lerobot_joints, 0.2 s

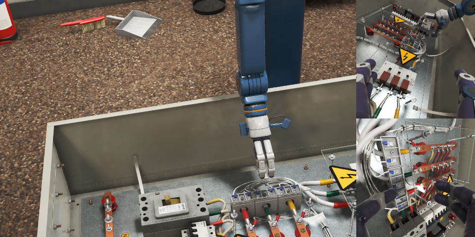R joints 84 3 75 -4 26 4, 612 -247 670, 56 0 -83, 83 -6 56, 59, tips 0 -39 138, 12 38 139, -12 38 139. L joints 78 9 42 67 -70 -32, 608 120 781, 3 -85 -52, -93 -22 31, 126, tips 0 75 145, 12 -74 147, -12 -74 147. Torso joints 785. Camera 1589 -508 1668, -78 5 -62, 13 99 -9
{"right_j1.pos": 83.9, "right_j2.pos": 2.8, "right_j3.pos": 75.3, "right_j4.pos": -3.6, "right_j5.pos": 26.5, "right_j6.pos": 4.4, "right_grip.pos": 47, "right_thumb_x.pos": 0.0, "right_thumb_y.pos": -38.9, "right_thumb_z.pos": 137.7, "right_index_x.pos": 11.5, "right_index_y.pos": 37.6, "right_index_z.pos": 138.5, "right_middle_x.pos": -11.5, "right_middle_y.pos": 37.6, "right_middle_z.pos": 138.5, "left_j1.pos": 78.2, "left_j2.pos": 9.4, "left_j3.pos": 42.0, "left_j4.pos": 67.0, "left_j5.pos": -70.2, "left_j6.pos": -31.9, "left_grip.pos": 100, "left_thumb_x.pos": 0.0, "left_thumb_y.pos": 75.2, "left_thumb_z.pos": 145.4, "left_index_x.pos": 11.5, "left_index_y.pos": -74.1, "left_index_z.pos": 146.5, "left_middle_x.pos": -11.5, "left_middle_y.pos": -74.1, "left_middle_z.pos": 146.5, "t1.pos": 785.1}

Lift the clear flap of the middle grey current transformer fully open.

{"right_j1.pos": 81.5, "right_j2.pos": 2.4, "right_j3.pos": 72.0, "right_j4.pos": -2.4, "right_j5.pos": 26.2, "right_j6.pos": 1.5, "right_grip.pos": 47, "right_thumb_x.pos": 0.0, "right_thumb_y.pos": -38.7, "right_thumb_z.pos": 137.9, "right_index_x.pos": 11.5, "right_index_y.pos": 37.8, "right_index_z.pos": 138.5, "right_middle_x.pos": -11.5, "right_middle_y.pos": 37.8, "right_middle_z.pos": 138.5, "left_j1.pos": 78.1, "left_j2.pos": 9.4, "left_j3.pos": 42.0, "left_j4.pos": 67.0, "left_j5.pos": -70.3, "left_j6.pos": -31.8, "left_grip.pos": 100, "left_thumb_x.pos": 0.0, "left_thumb_y.pos": 75.2, "left_thumb_z.pos": 145.4, "left_index_x.pos": 11.5, "left_index_y.pos": -74.1, "left_index_z.pos": 146.5, "left_middle_x.pos": -11.5, "left_middle_y.pos": -74.1, "left_middle_z.pos": 146.5, "t1.pos": 785.2}
